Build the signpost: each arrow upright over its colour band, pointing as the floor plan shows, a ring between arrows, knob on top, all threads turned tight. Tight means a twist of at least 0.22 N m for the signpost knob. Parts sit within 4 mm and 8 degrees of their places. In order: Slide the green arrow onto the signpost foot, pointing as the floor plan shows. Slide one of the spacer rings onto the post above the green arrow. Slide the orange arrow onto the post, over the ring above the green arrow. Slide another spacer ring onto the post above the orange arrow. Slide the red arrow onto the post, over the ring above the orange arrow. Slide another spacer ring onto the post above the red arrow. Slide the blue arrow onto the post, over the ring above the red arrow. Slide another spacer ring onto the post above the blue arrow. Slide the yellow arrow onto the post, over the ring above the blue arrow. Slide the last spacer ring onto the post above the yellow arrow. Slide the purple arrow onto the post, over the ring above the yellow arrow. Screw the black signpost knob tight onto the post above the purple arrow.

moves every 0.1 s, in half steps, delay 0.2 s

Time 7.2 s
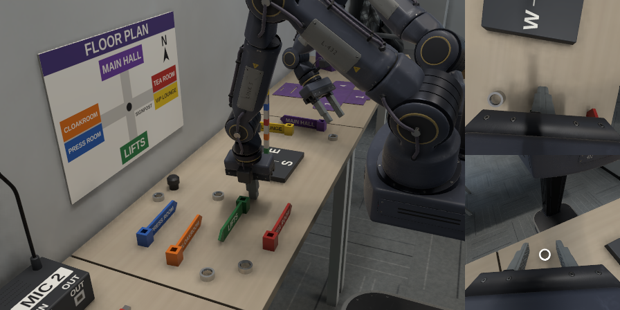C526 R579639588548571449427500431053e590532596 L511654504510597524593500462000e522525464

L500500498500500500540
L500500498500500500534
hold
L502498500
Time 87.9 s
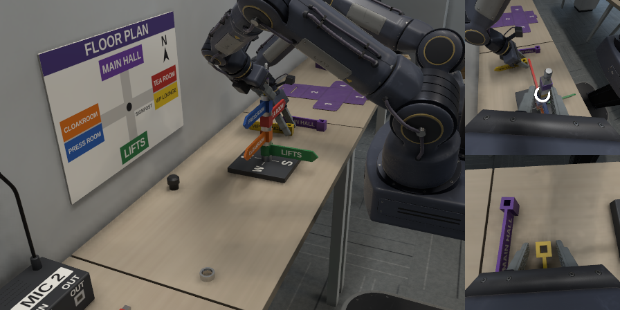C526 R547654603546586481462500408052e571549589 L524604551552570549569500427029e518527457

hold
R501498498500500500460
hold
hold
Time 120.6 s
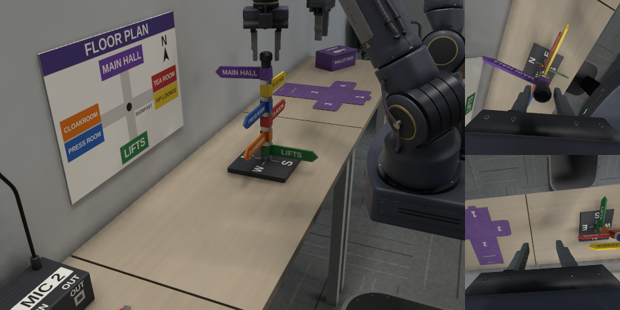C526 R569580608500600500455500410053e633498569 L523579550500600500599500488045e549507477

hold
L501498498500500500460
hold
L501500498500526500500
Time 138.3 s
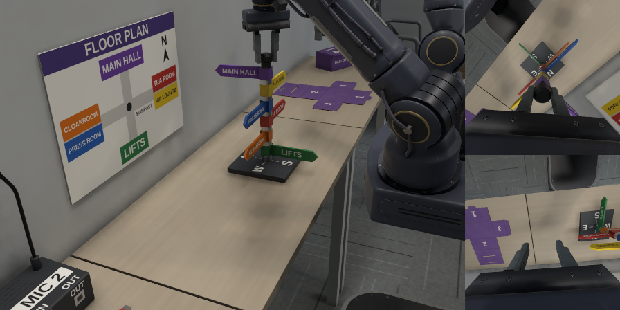C526 R569580607500600500456500410053e633498569 L522580549500600500400500497033e530518471

L502498500500614500500e478524501
L502498500500614500500
L502498500500614500500
L502500500500616500500
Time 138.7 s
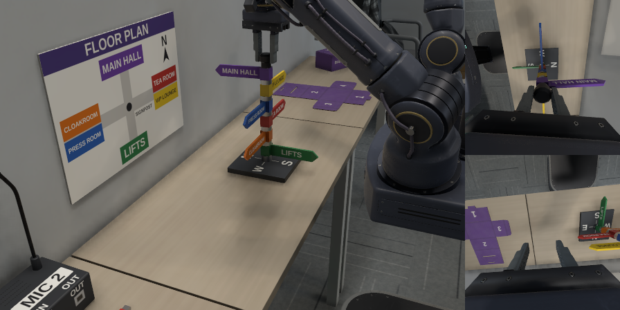C526 R569580608500600500456500410053e633498568 L522580549500600500429500570033e526522471

L502500500500614500500e480526503
L501500498500614500500
L501500498500616500500
L503500497500612500500e483526504
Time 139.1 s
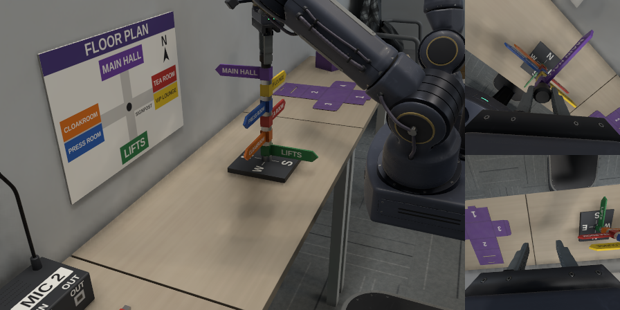C526 R569580608500600500455500410053e633498568 L522580550500600500505500600033e523527471

L503500497500616500500
L503500497500616500500
L501500498500608500500
L501500498500570500500
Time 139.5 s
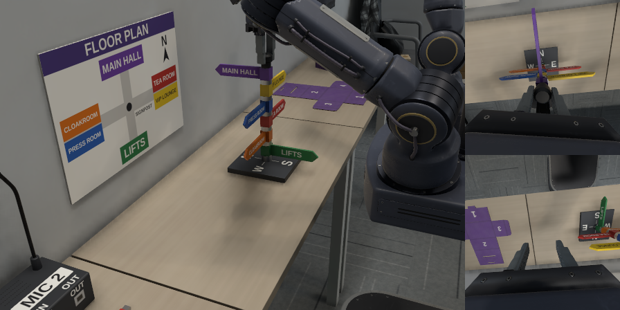C526 R569580608500600500455500410053e633498568 L522580550500600500576500565033e520531472

hold
hold
hold
hold
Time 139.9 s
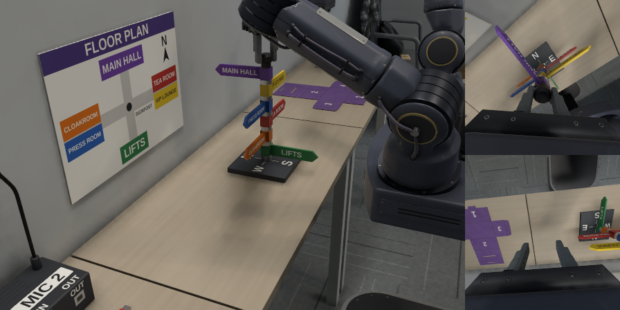C526 R569580608500600500455500410053e633498568 L522580550500600500592500539033e519533472

L501498498500500500512
hold
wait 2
L501500498500494500500
L501500498500458500500e500498500
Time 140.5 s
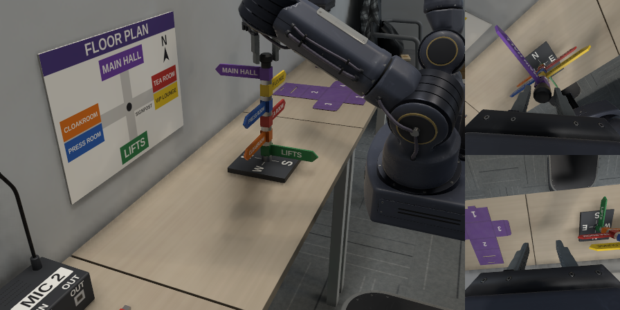C526 R569580608500600500456500410053e633498568 L522580550500600500592500539045e519533472

L501498498500420500500
L501498498500400500500
L501498498500396500500e512482497
L501498498500396500500
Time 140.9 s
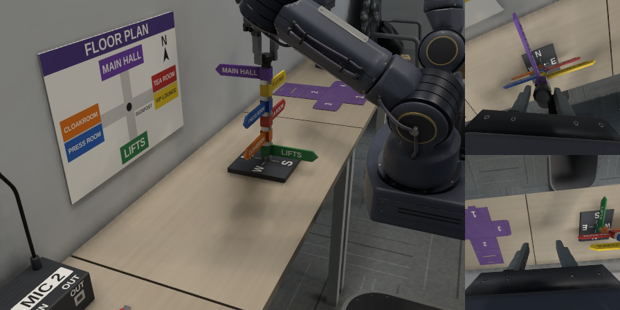C526 R569580608500600500456500410053e633498568 L522581550500600500565500576045e520530472

L501498498500398500500
L501498498500396500500e514482499
L501498498500396500500
L501498496500398500500
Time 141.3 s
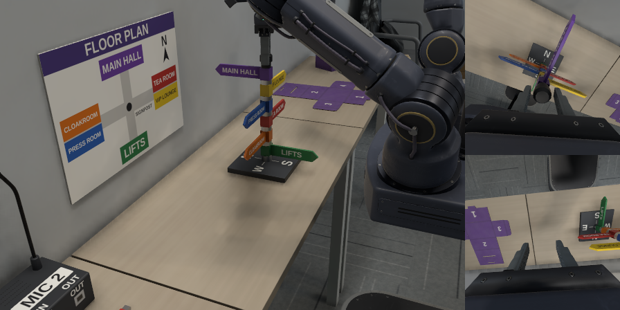C526 R569580608500600500455500410053e633498569 L523581550500600500495500600045e523526471

L501498498500396502500e515482500
L501498498500398500500
L500498498500394500500
L501498498500396500500
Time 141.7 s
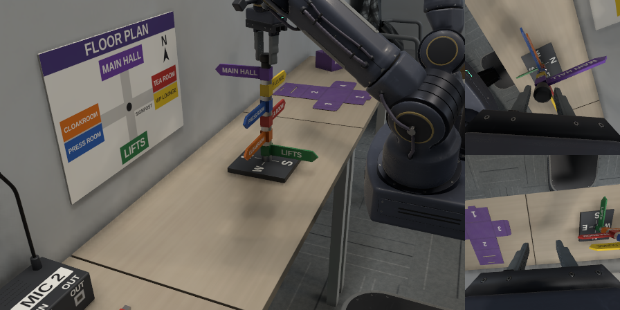C526 R569580608500600500455500410053e633498569 L523581550500600500428500570045e526522471

L503498497500402500500
L501498498500438500500
L500500498500474500500
hold
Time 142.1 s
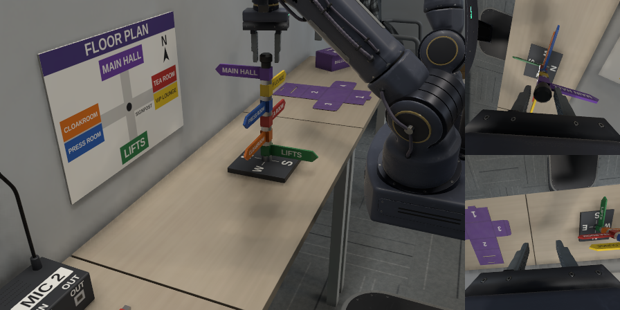C526 R569580608500600500455500410053e633498569 L523580550500600500401500514045e530518472

L501498498500500500460
L501498498500502500460
L501498498500502500460
hold
hold
